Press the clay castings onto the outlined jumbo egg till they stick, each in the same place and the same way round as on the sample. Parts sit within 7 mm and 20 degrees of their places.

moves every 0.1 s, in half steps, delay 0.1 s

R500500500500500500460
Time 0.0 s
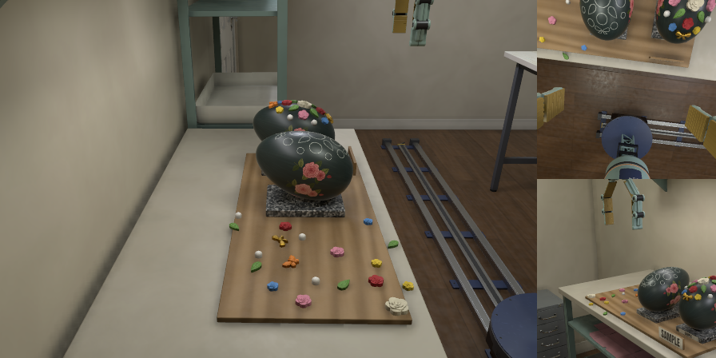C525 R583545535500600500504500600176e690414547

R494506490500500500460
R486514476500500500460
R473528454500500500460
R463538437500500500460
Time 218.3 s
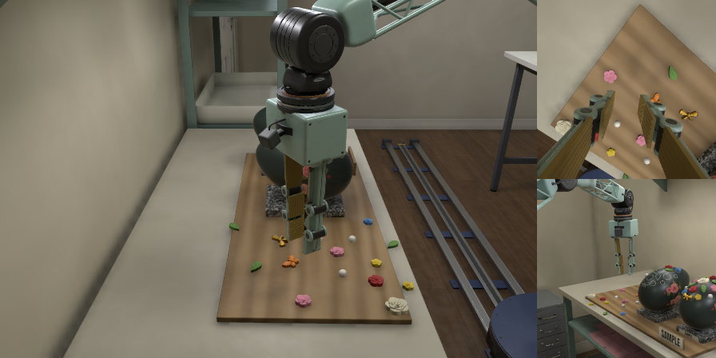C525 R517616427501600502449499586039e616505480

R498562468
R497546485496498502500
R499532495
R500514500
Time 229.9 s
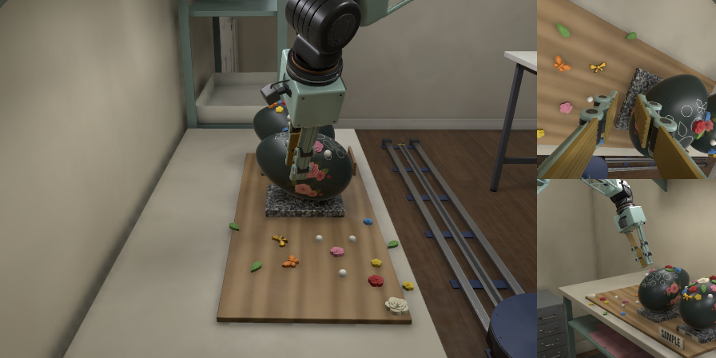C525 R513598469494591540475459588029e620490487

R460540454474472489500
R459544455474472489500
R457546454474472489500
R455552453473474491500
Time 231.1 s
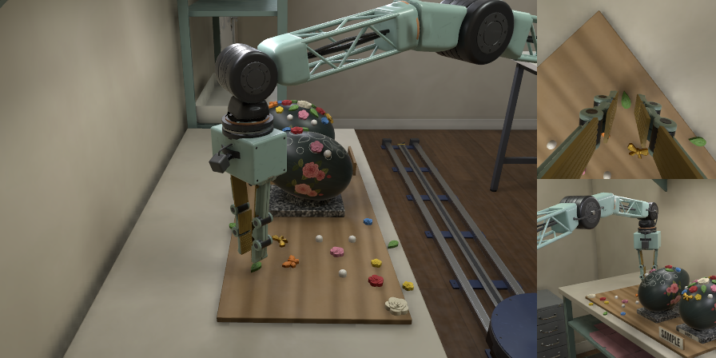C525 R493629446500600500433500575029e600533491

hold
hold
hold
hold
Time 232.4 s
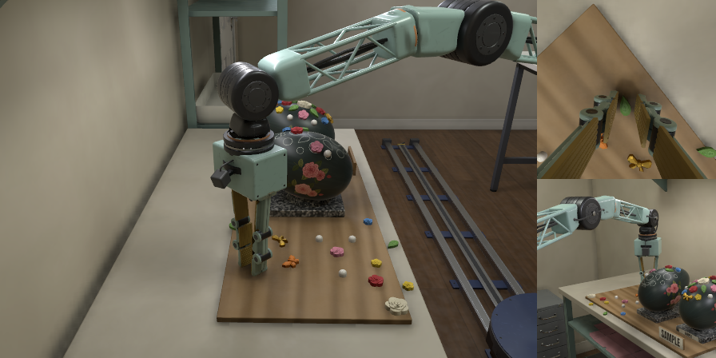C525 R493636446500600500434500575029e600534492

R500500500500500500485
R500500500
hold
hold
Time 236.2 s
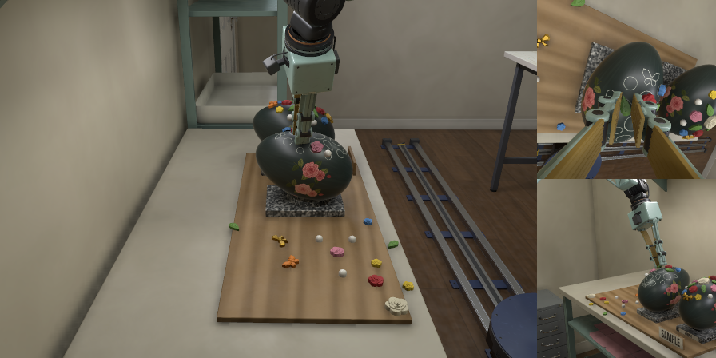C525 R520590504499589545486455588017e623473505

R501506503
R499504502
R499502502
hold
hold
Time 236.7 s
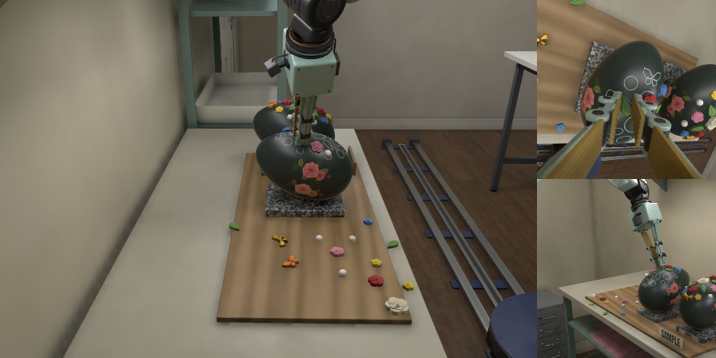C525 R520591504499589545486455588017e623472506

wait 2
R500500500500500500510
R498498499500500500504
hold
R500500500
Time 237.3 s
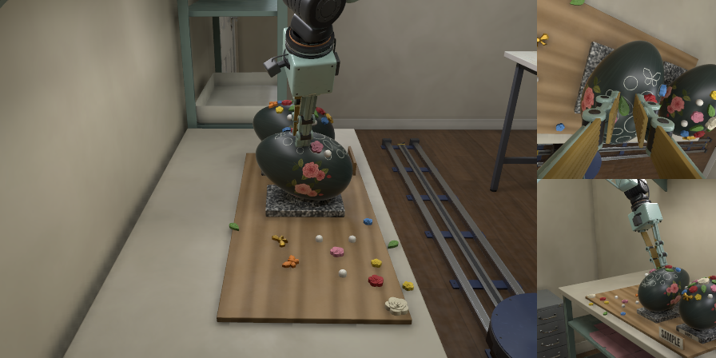C525 R520591504499589545486455588027e623472506

hold
hold
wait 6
R501498498500500500497
R501496498
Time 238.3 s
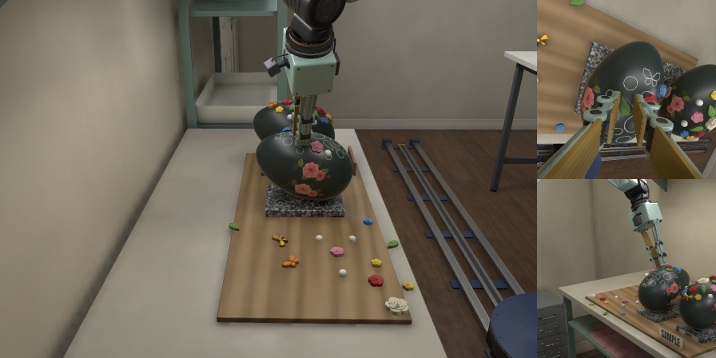C525 R520591504499589545486455588021e623472506

hold
R500496500
hold
hold
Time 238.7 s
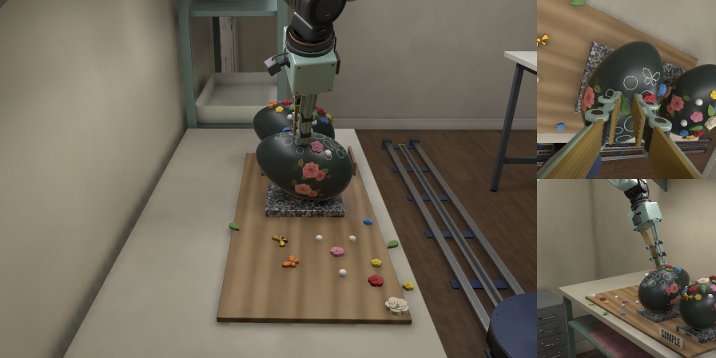C525 R520590504499589545486455588018e624472505

hold
hold
hold
R499498502500500500497
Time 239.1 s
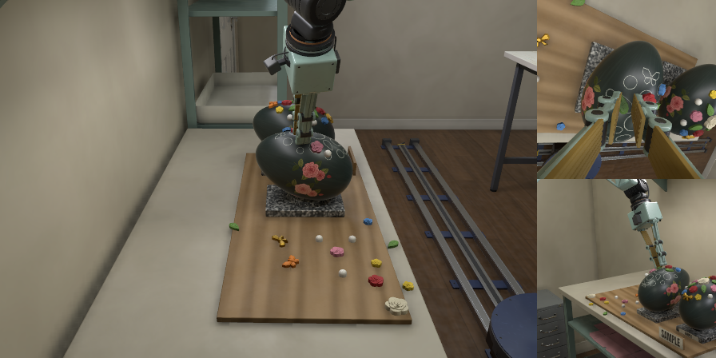C525 R520590504499589545486455588018e624472505

R501498503
hold
R501500503
hold
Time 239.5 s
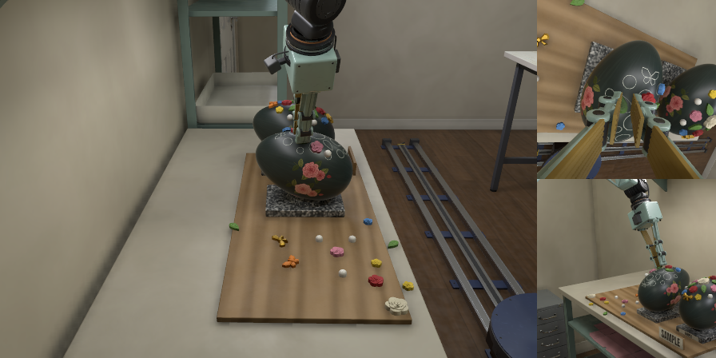C525 R520590504499589545486455588016e624472506

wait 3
R501502503
hold
R500500504
R500500504
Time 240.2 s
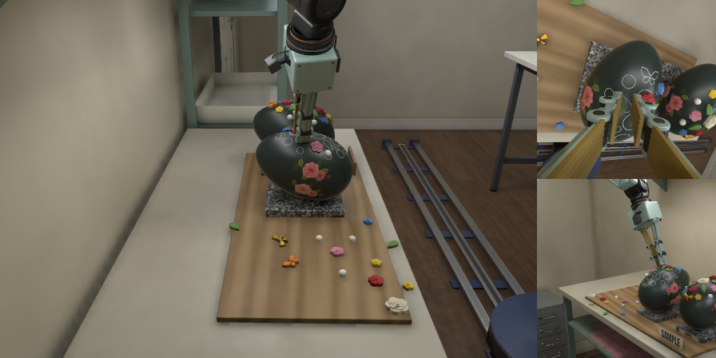C525 R520589504499589545486455588016e624471506

R499500506
R500500507
R500500507
hold
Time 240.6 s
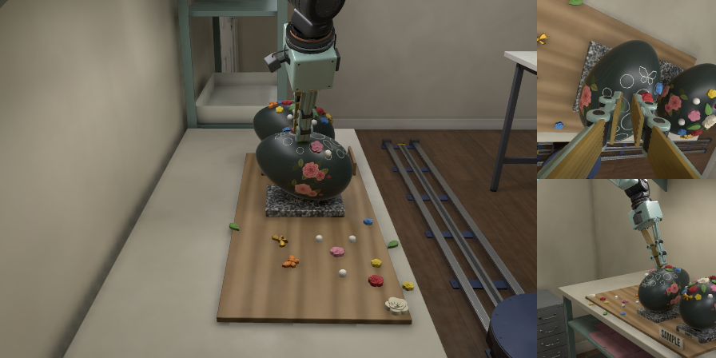C525 R520589505499589545486455588016e624471507

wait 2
R500502500
R499502497
R499504495
R498506492502500501507
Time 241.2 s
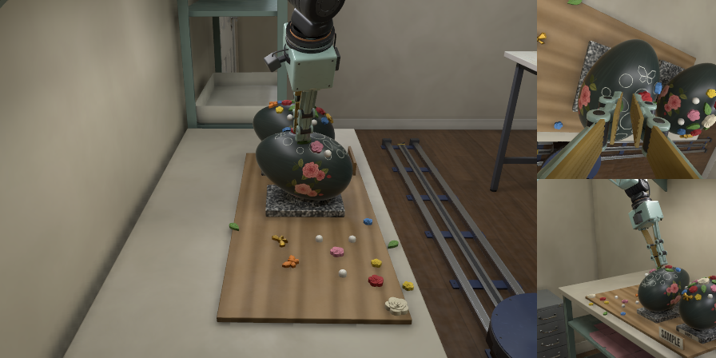C525 R520589505499589545486455588015e624471506

R501506491
R501506491
R500506493
R499508495
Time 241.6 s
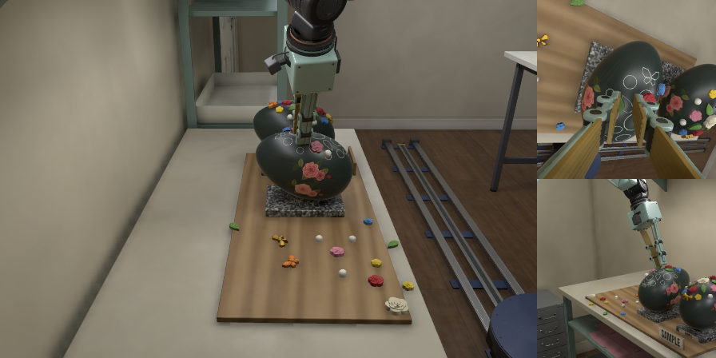C525 R520590503499589546486454588022e624472505

R499506497
R500506500
hold
R501506503
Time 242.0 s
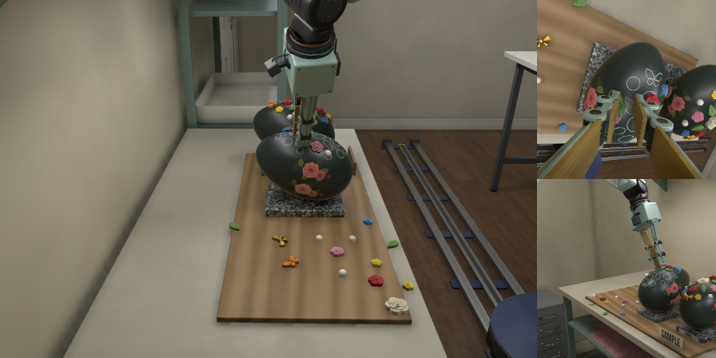C525 R520590502499589546486454588022e623473504

hold
hold
hold
R499504502504504500500
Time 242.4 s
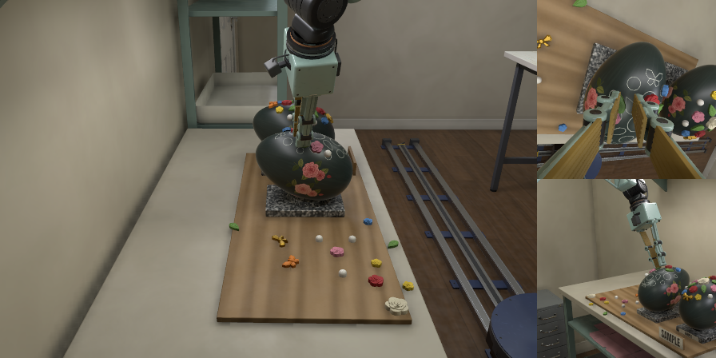C525 R520591502499589546486455588022e623473504

R500504500510508503500
R499506497514510504500
R501506498514510504500
R499506497514510504500
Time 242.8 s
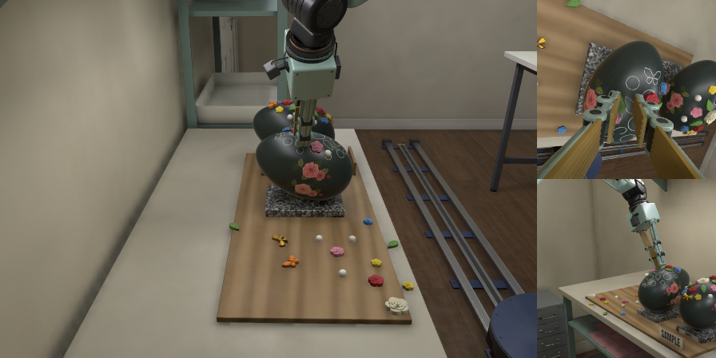C525 R520591502500586551492449585022e622477501

R500504500514508504500
R499508497514508504500
R498508499514510504500
R498508499
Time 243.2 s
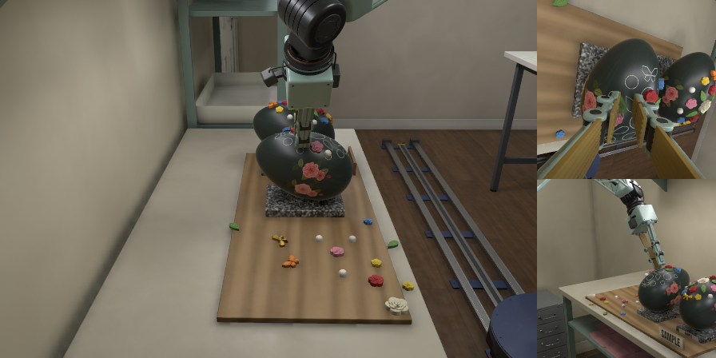C525 R520591501502581559499441581022e619483496

R498510499
R498508499
R498512499
R498510499
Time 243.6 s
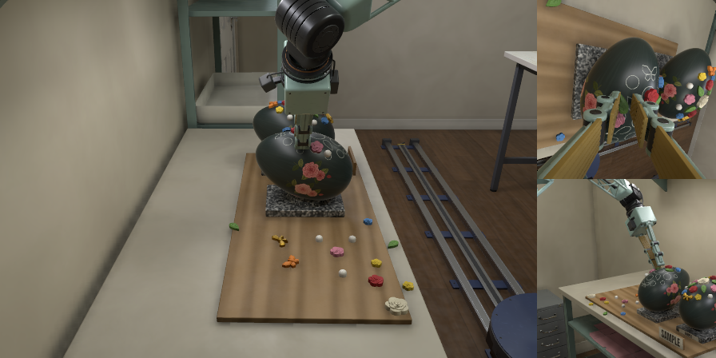C525 R520592500502579561501439579021e619485495

hold
hold
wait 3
R497502501
hold
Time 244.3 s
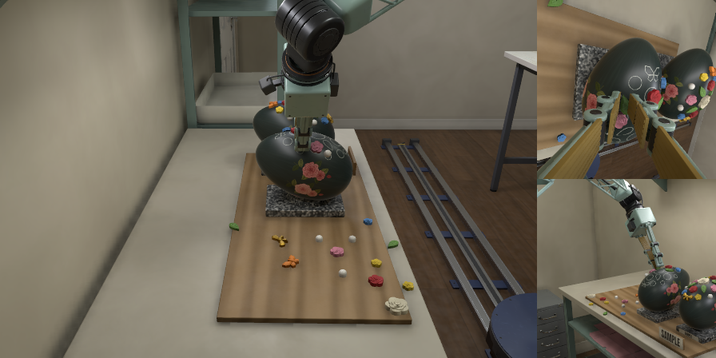C525 R520593500502579561501439579021e619486495

R500502500
hold
hold
R498500499
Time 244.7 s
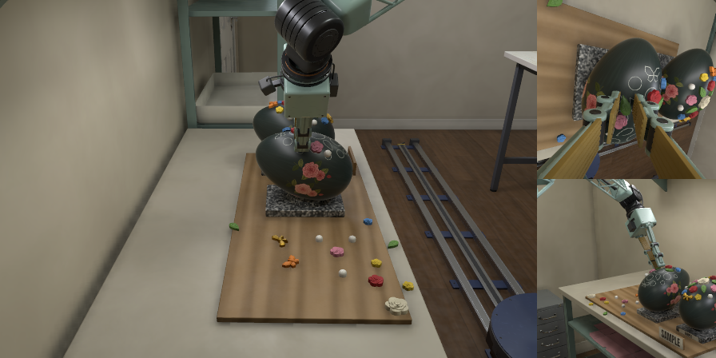C525 R520593500502579561501439579022e619485495

hold
hold
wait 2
R501500503
R501502503
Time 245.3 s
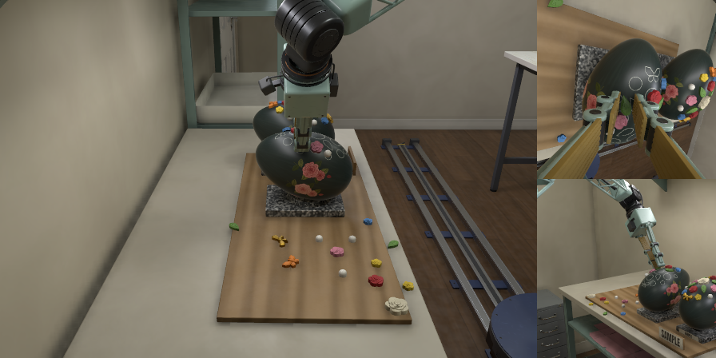C525 R520593500502579561501439579022e619486495

R501502503
hold
hold
R500500500500500500492
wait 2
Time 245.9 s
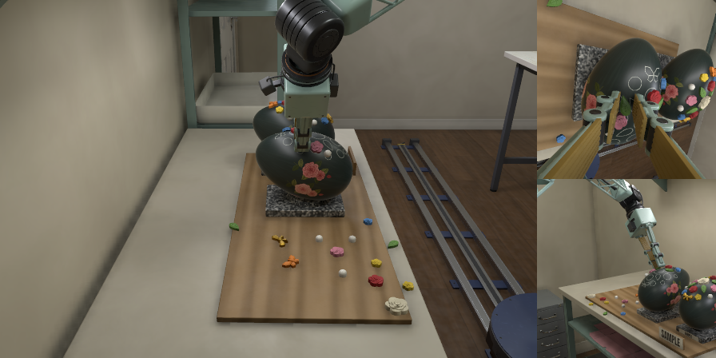C525 R520593500502579561501439579022e619485495

hold
hold
hold
R500500500500500500494
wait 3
R498498499
R498494499
R498490496
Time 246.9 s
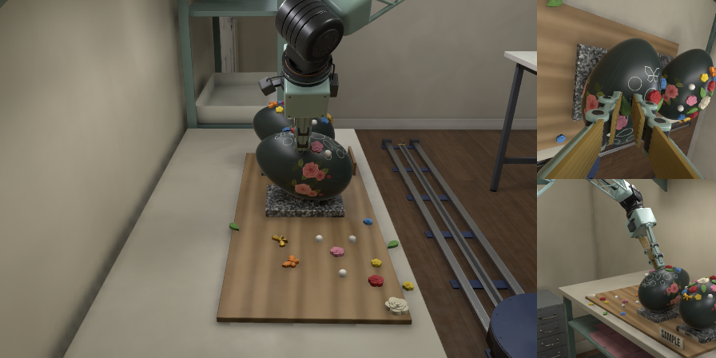C525 R520593500502579561501439579017e619486495

R499488495
R499486497495496497500
R501486503489490496500
R502486508483488497500
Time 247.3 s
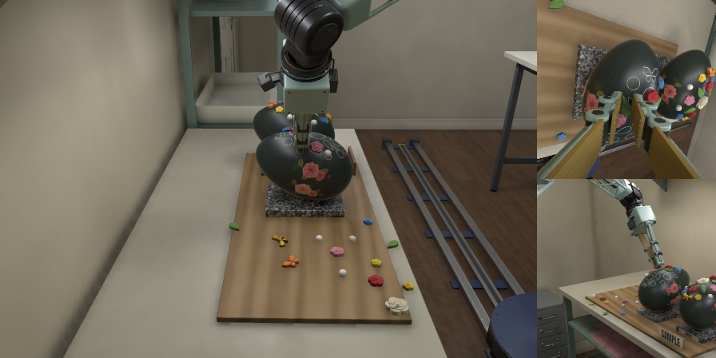C525 R519590500502580560498440580017e620483496

R504488509481488496500
R503492511481488496500
R500496512484490495500
R501498510489492496500
